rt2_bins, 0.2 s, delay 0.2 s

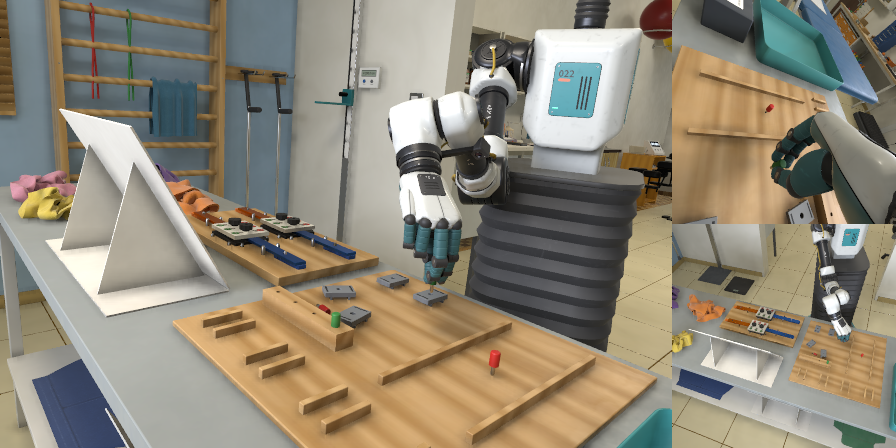R 608 -86 94, 0 0 -100, 77 64 0, 3, tips 15 37 124, 24 55 125, 6 55 125, -10 42 57, -22 42 51. Base. Camera 1245 116 315, -84 -48 -24, -51 86 7

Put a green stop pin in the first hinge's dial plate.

0 127 120 132 128 128 123 255 128 128 128 128 128 128 128 128 128 128 128 128 128 128 128 128 128 128
